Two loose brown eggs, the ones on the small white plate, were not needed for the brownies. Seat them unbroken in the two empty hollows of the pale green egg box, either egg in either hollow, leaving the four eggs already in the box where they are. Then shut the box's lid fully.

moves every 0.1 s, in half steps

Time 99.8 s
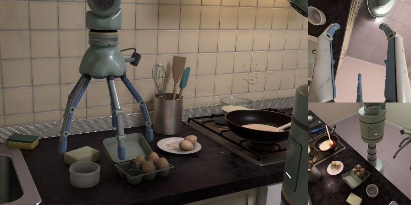C515 R471571449500600500486500401182t500400692i595469692m559581692r441581692l405469692e516467457

hold
R505500509t500506500i494502500m497495500r503495500l506502500
R511502524t500512500i489504500m493491500r507491500l511504500
R520506545500504500500t500511500i489503500m493491500r507491500l511503500
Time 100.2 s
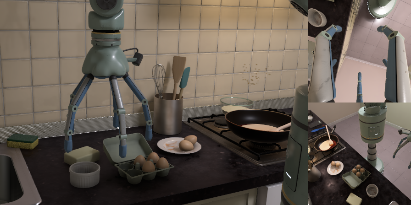C515 R473571452500600500485500401168t500410692i585472692m553573692r447573692l415472692e517466458

R529512569500510502500t500508500i490503500m494491500r506491500l510503500
R537514586500516502500t500505500i490503500m494491500r506491500l510503500
R545516599498524502500t500505500i490503500m494491500r506491500l510503500
R548514606498532502500t500506500i490503500m494491500r506491500l510503500
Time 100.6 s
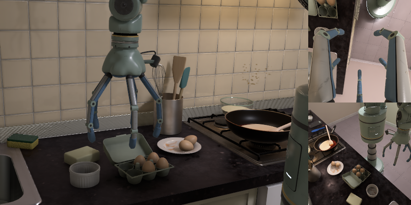C515 R480574471498600498471498404143t500418692i573476692m545562692r455562692l427476692e521462468

R546516605500534502500t500508500i490503500m494491500r506491500l510503500
R546516605500534502500t500508500i490503500m494491500r506491500l510503500
R546516605497534504500t500509500i489503500m493491500r507491500l511503500
R546514605497536504500t500509500i489503500m493491500r507491500l511503500
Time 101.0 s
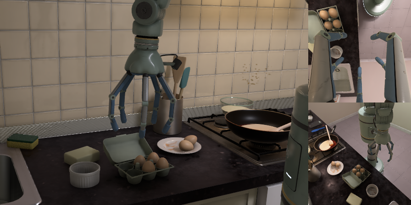C515 R490577493495600496448494415116t500430692i559481692m536550692r464550692l441481692e527460484

R548516606498536502500t500509500i489504500m493491500r507491500l511504500
R546516605498534502500t500509500i489504500m493491500r507491500l511504500
R546518605498534502500t500509500i489504500m493490500r507490500l511504500
R548516606498534502500t500510500i489504500m493490500r507490500l511504500
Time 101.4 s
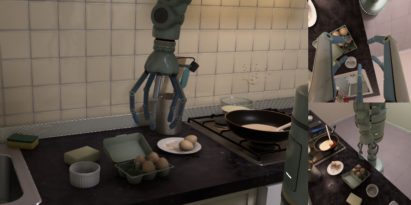C515 R500581515492600495428491431087t500442692i545486692m527537692r473537692l455486692e534460503

R546514605498534502500t500510500i488504500m493490500r507490500l512504500
R546516605498534502500t500512500i489504500m493491500r507491500l511504500
R546516605496536501500t500512500i494502500m497495500r503495500l506502500
R546516605496536501500t500512500i496501500m498497500r502497500l504501500
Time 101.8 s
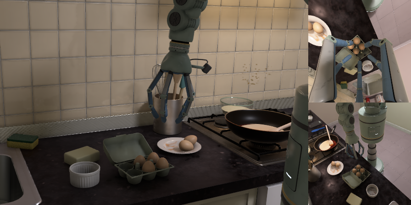C515 R510584537489599494413487452061t500458692i533489692m520528692r480528692l467489692e543463523

R546516607496534501500t500502499i497501499m498497499r502497499l503501499
R546518605496534501500t500512496i481506494m488484494r512484494l519506494
R546516603496534499500t500504500i501500500m500501500r500501500l499500500
R546516603496534499500t500502501i506498502m504505502r496505502l494498502
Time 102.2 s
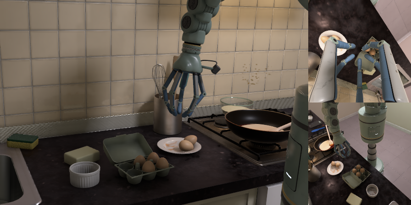C515 R520588559487599492404485475046t500467691i526492690m516522690r484522690l474492690e553468540

R546518603494534501500t500499502
R546518607496534501500
R548522604494534501500
R542526603496534501500
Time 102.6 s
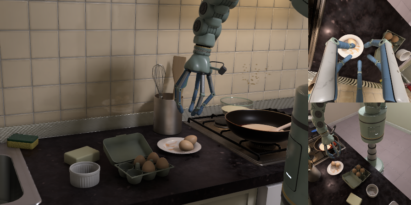C515 R528591579484598491401484497053t500467692i531490692m519526692r481526692l469490692e562477555

R543538599494532499500
R535552584496526499500
R522568560498518500500e512572544
R510566532500510500500e504560527
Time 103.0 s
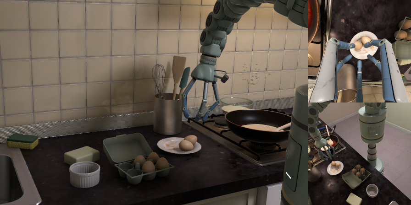C515 R536603597482598490403484518053t500467692i531490692m519526692r481527692l469490692e567492567

R503550510
R496530497
hold
hold
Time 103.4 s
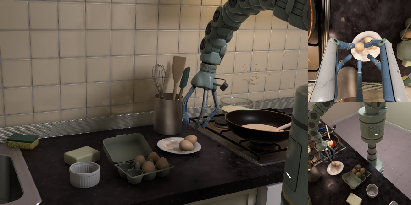C515 R536609598482598490403484518053t500467692i531490692m519526692r481527692l469490692e566498569

R498500498
hold
R500502500t500501500i498501500m499499500r501499500l502501500
R500512500499504504500t500506499i492503498m495493498r505493498l508503498
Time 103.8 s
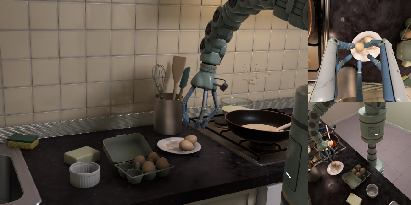C515 R536609598482598490403484518051t500468692i530490692m519526692r481526692l470490692e566498568

R502526498497508508500t500501500i499500500m499499500r501499500l501500500
R503544496494514515500l499500500
R499552494494518517500i503499501
R497548494496514514500
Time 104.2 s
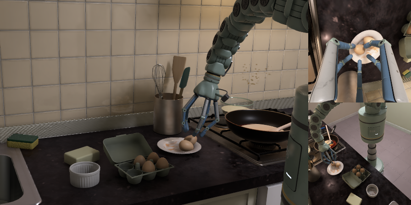C515 R535617597472595489407476528049t500469692i529490692m518525692r482525692l471491691e570505570

R495536495
R492524497500502502500
R492518499t500504500i496501500m498497500r502497500l503501500
R496512499t500505500i495502500m497496500r503496500l504501500
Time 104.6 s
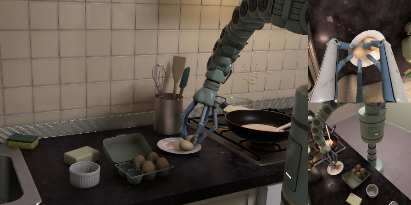C515 R534623596469595489408474531045t500471692i527491692m517523692r483523692l473491691e570510571

R498506500t500505500i495502500m497496500r503496500l504501500
R498504498t500505500i495502500m497496500r503496500l504501500
Rt500501500i495502500m500499500r503496500l504501500
Ri499500500r500499500l504501501
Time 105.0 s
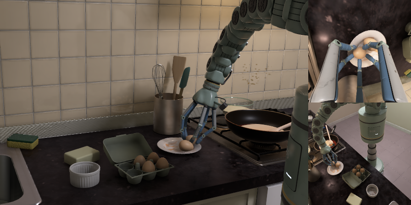C515 R533623596469595489409474531040t500474692i523492692m516521692r485521692l476492692e570511571

Rt500505499i494502498m496494498r504495498l505501499
Rt500510497i488504496m492489496r507490496l510503496
Rt500513496i483506494m489485494r511485494l515505494
hold
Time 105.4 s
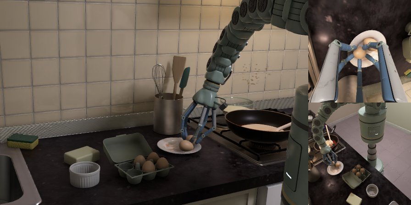C515 R533623596469595489409474531037t500476691i522493692m515520692r486520691l477493691e570511571

hold
Rr510486494
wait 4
R502492500
R504478503
R506456503
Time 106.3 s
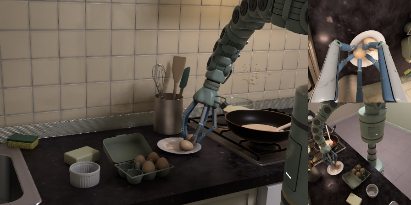C515 R534622596469595489409474531036t500476691i522493692m515520691r486519691l477493691e571509570

R502438498500502500500
R487422480499508494500
R469422457496514487500
R446436436492518483500
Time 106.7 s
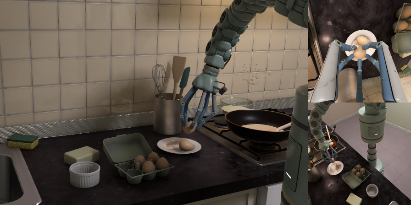C515 R532607592472596490409478536036t500476691i522493692m515520691r486519691l477493691e569494566

R434460424493522481500
R427480415493524481500
R423490415495524481500
R423494417497524481500
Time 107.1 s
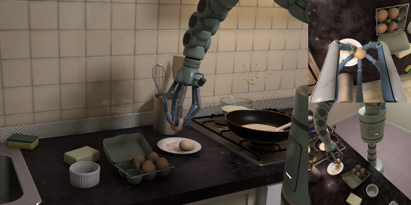C515 R519602577483598490414490550036t500476691i522493692m515520691r486519691l477493691e552486554

R423498415497524481500
R423500415497524481500
R421500416497524481500
R421500416498524484500i484506494r511487495l514505495
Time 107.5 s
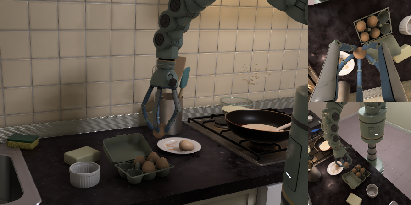C515 R502601557497599490425504566036t500476691i522493692m515520691r486519691l477493691e533487541

R423504413498524482500i484506494r511487495l514505495
R423506417500526482500i484506494r511487495l514505495
R424512419500524484500i484506494r511487494l514505495
R435524427500520486500i484506494r511487494l514505495
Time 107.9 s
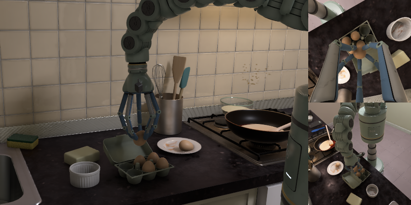C515 R486603540508599490438513578036t500476691i522493691m515520691r486520691l477493691e518495528

R448532440501516490500i485506494r511487494l514505495
R470536466i485506494r511487494
R488532486500504498500i485506494r511487494
R498518498i485506494r511487494
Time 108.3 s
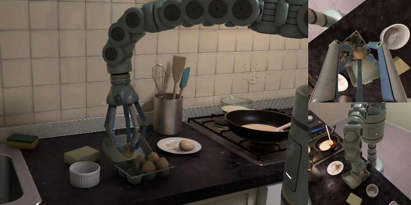C515 R479609531513599490445516582036t500476691i522493691m515520691r486519691l477493691e511507522

Ri485506494r511487494l514505494
Ri485507494r511487494l514505494
Ri485507494r511488494l514505495
Ri485507494r511488494l514505495
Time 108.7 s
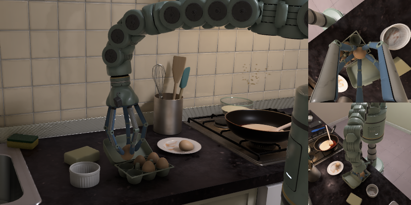C515 R479610531513599489445516582036t500476691i522493691m515520691r486519691l478493690e511508522

R500508500i485507494r511488494l514505495
R500522500502500502500i485507494r511488494l514505495
R500534500504500503500i485507495r511488495l514505495
R500540500506500503500i485507495r511488495l514505495
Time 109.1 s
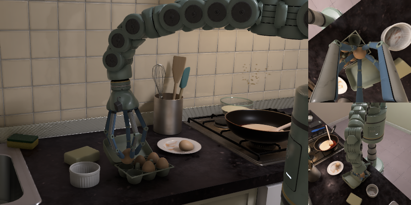C515 R479614531512599490445515582036t500476691i522493691m515520691r486519691l478493690e511510522

R500536500i485507495r511488495l514506496
R500526500i485507495r511488495l514506496
R500516500t500506498i492504497m495493497r506494497l507503497
R500508500t500499500i499500500m500499500r500499500l500500499
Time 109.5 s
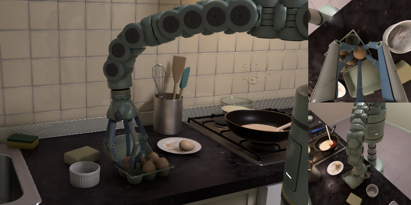C515 R479620531512599492445513583037t500476691i522493691m515520692r486520691l477493691e511514522

Ri501500500m500501500r499501500l499500500
Rt500499500i501500500m501501500r499501500l499500500
R498498502t500498500i502499500m501501500r499501500l498499500
Rt500497500i502499500m501502500r499502500l497499500
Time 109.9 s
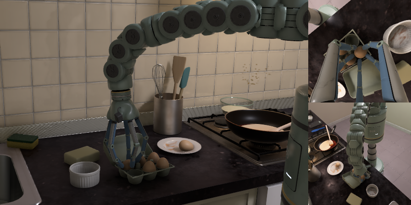C515 R479620531511599492445513583041t500473692i524492692m516522692r485521691l476492691e511514522

R498498500t500494500i506498500m503504500r497505500l494498501
hold
R500498500i504499500
R500498500
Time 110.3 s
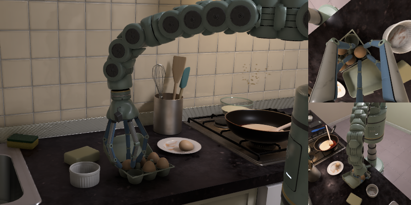C515 R479620531511599492445513583052t500468692i530490692m519526692r481526691l470490692e511514521

hold
hold
hold
R500490500
R500478502
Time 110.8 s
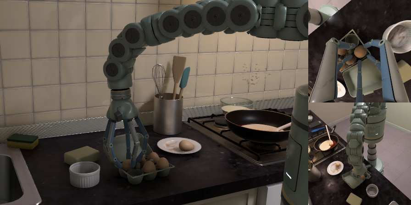C515 R479619531511599492445513583052t500468692i531490692m519526692r481526691l470490692e511513521

R503460506
R512450516500498498500t500499500i501500500m501501500r499501500l498499500
R529448540501488494500
R546456563503478490500l499500500
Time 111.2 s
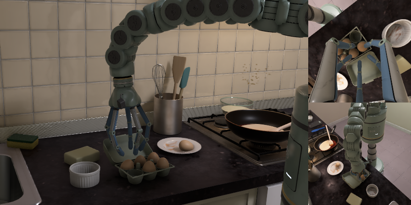C515 R481610536512599493442513581054t500467692i531490692m519527692r481527691l468490692e512505523

R558470577502474486500
R562482581502470484500
R563494585502468482500e518526543
R563498585502470484500e520526543
